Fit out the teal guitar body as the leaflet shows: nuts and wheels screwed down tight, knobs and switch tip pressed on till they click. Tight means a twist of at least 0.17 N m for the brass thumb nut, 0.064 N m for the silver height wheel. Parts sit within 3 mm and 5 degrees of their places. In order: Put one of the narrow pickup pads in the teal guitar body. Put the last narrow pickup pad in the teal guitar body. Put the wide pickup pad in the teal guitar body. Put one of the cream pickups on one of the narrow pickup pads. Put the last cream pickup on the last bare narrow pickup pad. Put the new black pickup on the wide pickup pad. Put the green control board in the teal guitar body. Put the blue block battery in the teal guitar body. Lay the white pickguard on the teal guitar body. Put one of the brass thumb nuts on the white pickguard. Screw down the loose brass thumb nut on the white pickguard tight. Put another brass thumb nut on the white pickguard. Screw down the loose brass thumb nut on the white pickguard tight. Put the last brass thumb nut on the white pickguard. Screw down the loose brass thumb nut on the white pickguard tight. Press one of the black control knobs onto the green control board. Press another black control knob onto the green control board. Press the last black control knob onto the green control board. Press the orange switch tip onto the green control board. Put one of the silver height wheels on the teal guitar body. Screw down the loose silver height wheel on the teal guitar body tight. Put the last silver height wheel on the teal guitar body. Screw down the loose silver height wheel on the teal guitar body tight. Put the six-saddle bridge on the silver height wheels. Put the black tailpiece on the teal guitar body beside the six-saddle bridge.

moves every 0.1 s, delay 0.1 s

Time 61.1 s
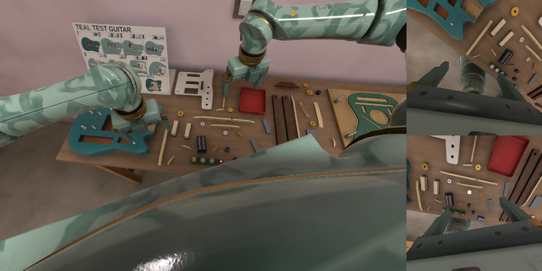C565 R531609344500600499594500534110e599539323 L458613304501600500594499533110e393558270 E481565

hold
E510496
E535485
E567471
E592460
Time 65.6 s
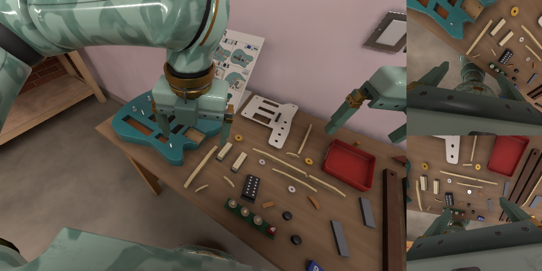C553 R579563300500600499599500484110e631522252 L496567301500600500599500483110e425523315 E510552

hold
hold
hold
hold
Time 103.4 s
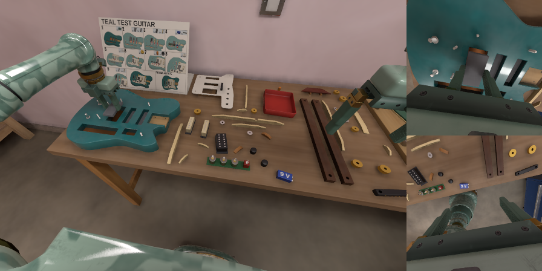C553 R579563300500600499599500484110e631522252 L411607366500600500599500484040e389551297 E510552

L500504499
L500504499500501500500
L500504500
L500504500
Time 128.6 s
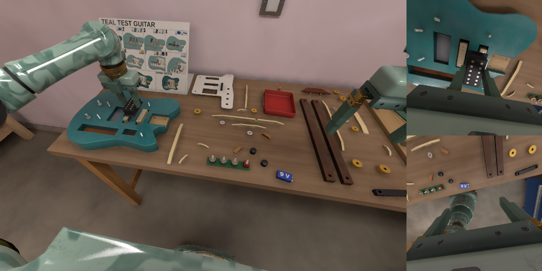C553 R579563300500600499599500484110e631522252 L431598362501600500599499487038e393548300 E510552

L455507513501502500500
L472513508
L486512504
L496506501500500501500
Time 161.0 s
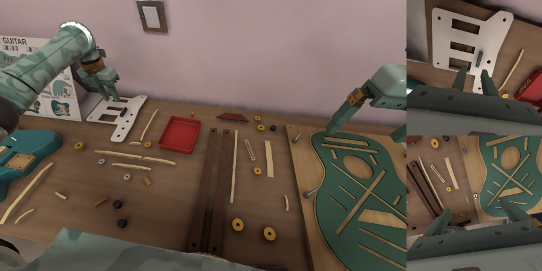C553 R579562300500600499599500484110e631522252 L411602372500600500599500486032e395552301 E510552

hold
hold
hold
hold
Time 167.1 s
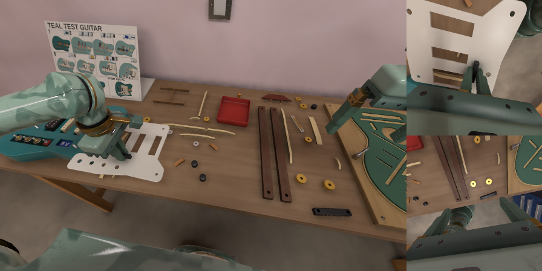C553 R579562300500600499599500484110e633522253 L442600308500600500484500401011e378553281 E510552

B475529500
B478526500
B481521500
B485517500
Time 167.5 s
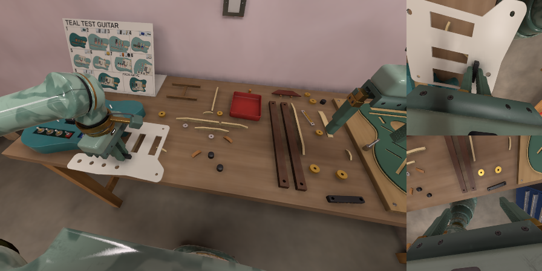C552 R579562300500600499599500484110e632522253 L442600309500600500484500401011e377553280 E510552

L502499500 B489513500
B493508500
hold
hold
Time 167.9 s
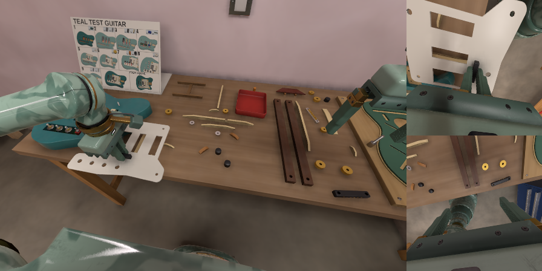C553 R579562300500600499599500484110e631522252 L442600309500600500484500401011e376553280 E510552

hold
L490499507
L478499515
L467499524
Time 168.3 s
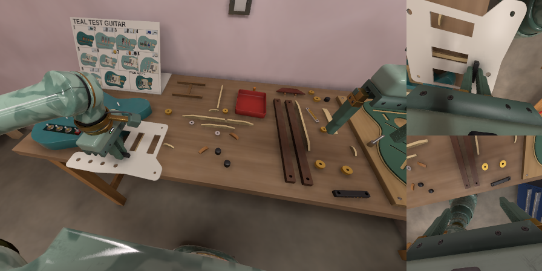C553 R579562300500600499599500484110e630522252 L440600310500600500484500401011e375553279 E510552

L459499530
L455498533
L454498534
L454499534
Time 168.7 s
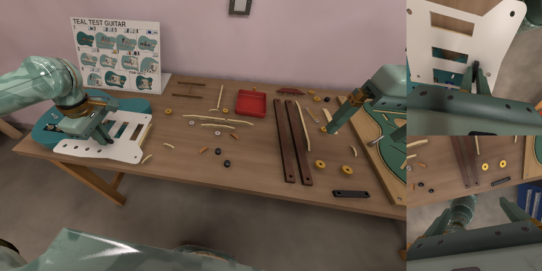C553 R579562300500600499599500484110e631522252 L421600323500600500484500401011e371548272 E510552

L454499534
L454499534501499500500
L455499534
L456500533
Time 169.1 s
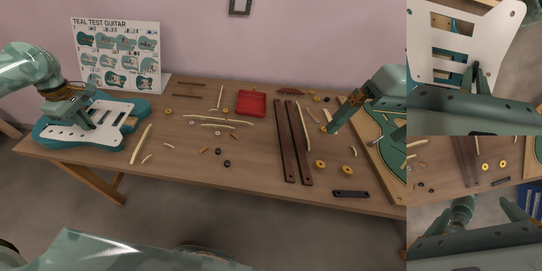C553 R579562300500600499599500484110e631522252 L404600336501600499484500401011e370548272 E510552

L459503531
L470507522
L483510513
L493507505
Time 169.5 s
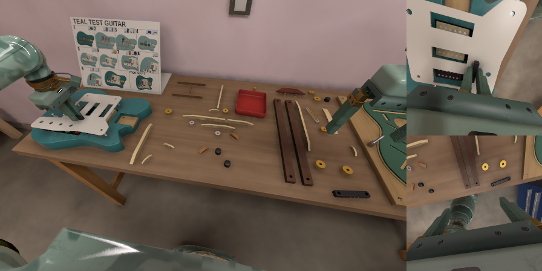C553 R579562300500600499599500484110e631522251 L386603349501600500485500401011e374551277 E510552

hold
L501499500
hold
hold
L501501501
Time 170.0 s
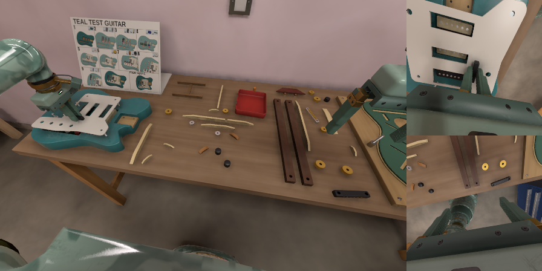C553 R579562300500600499599500484110e631522252 L385604350500600500485500401011e374552278 E510552

L501501502
L500502502
L500502502501501500500
L500503501
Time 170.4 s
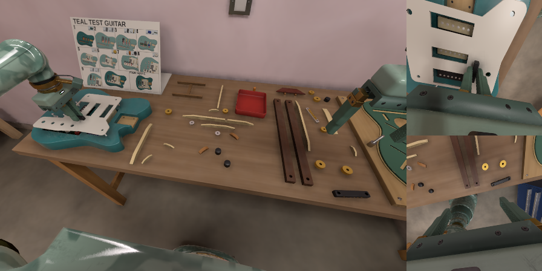C553 R579562300500600499599500484110e631522252 L385605351500600500485500401011e375553279 E510552

L500503500
L500504500
L500505500
L500505499
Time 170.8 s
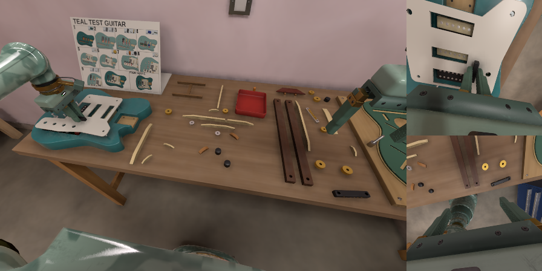C553 R579562300500600499599500484110e631522252 L385607351500600501484501401011e375554279 E510552

L500504499
L500505500
L501505500
L501505500
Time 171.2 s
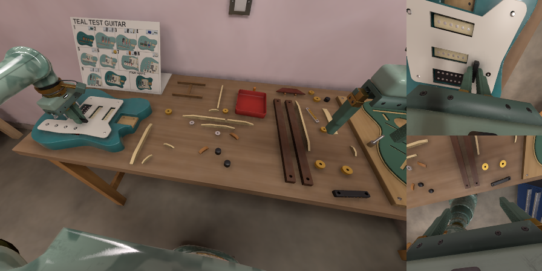C553 R579562300500600499599500484110e631522252 L385609351500600501484501401011e375554279 E510552

L500504500
L500504500
L501504500
L501503500
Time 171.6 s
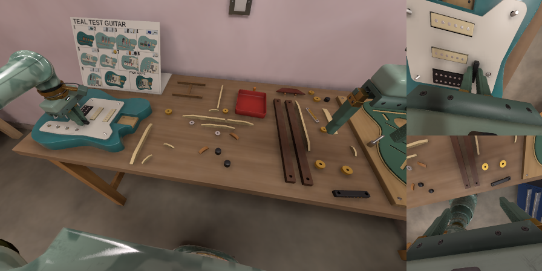C553 R579562300500600499599500484110e631522252 L385611351500600501484501401011e376555279 E510552

hold
hold
L500499500500500500500
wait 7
L500500500500500500514
L500500500500500500506
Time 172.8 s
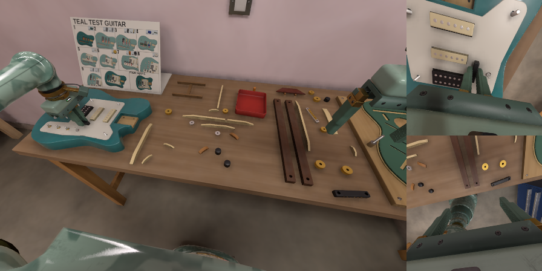C553 R579562300500600499599500484110e631522252 L385612351500600500484500401011e376556279 E510552

hold
L500499499
L501496499
L503486500
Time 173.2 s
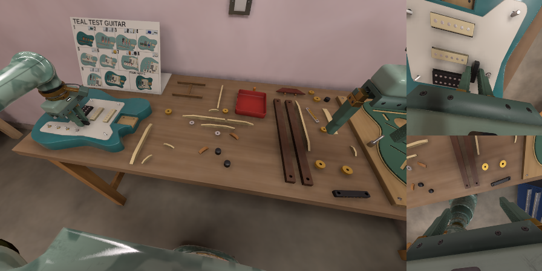C553 R579562300500600499599500484110e631522252 L385612351500600500484500401017e376556279 E510552

L510478502500497500500
L528477506500488500500
L546482510500479500500
L556489513500474500500
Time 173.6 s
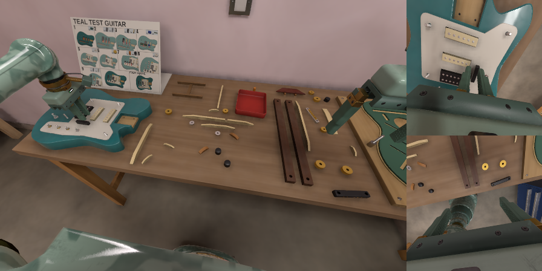C552 R579562300500600499599500484110e631522252 L391605352500600501491501400017e377554281 E510552

L558496514500472500500
L557499513500470500500
L558499513500469499500
L558499513500468499500
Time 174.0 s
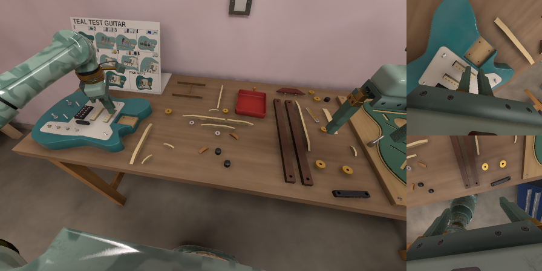C553 R579562300500600499599500484110e631522252 L418602359499600500537501407017e386555292 E510552

L557500513500468500500
L556500513500469500500
L557499513501469499500
L558499513501469499500
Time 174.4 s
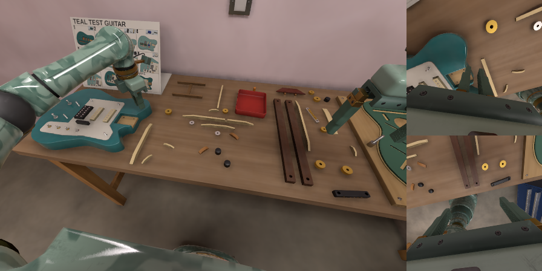C553 R579562300500600499599500484110e630522252 L443602365499600499575500434017e400555304 E510552

L557499513501470500500
L557499513501472500500
L554499513501476499500
L541499510501484499500
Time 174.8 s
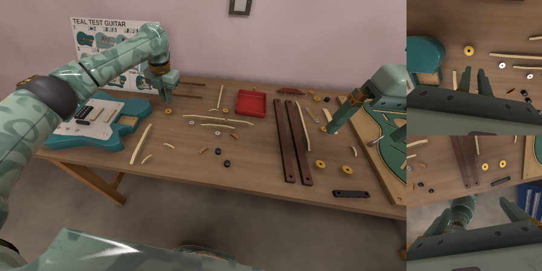C553 R579562300500600499599500484110e630522252 L467602371499600500596500471017e420552313 E510552

L528500506501490500500
L513499503
hold
L499500500500500499500
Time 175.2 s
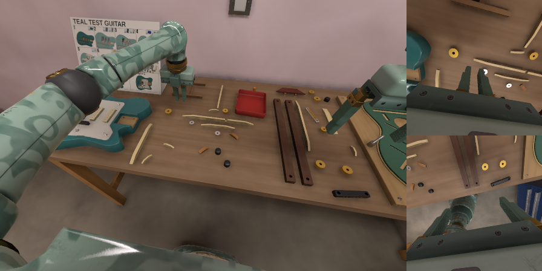C553 R579562300500600499599500484110e630522252 L478602374499600500599501484017e433550316 E510552

hold
L500500499
hold
B501497500
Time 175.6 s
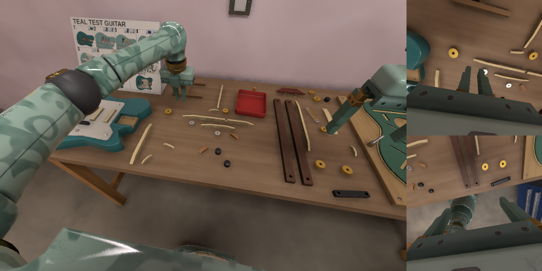C553 R579562300500600499599500484110e630522252 L478602374500600500599500484017e433550316 E510552

B504491500
B506485500
B508479500
B511474500
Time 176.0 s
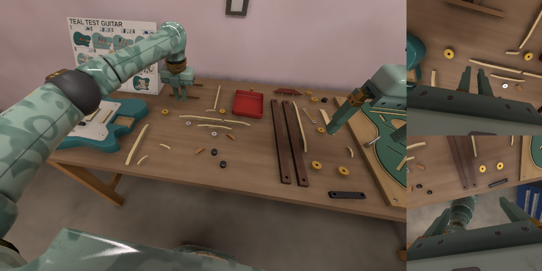C553 R579562300500600499599500484110e629522251 L478602373500600500599500484017e432550316 E510552

B513469500
B515463500
B517458500
B519454500
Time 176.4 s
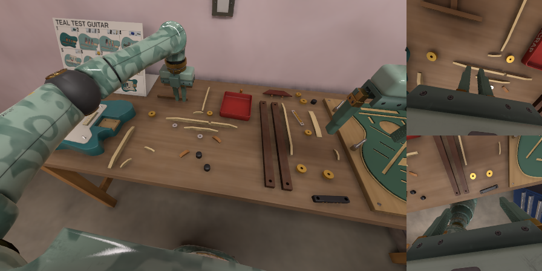C553 R579562300500600499599500484110e628522251 L478602374500600500599500484017e431550316 E510552

B520450500
B521446499
B523443499
B524441500
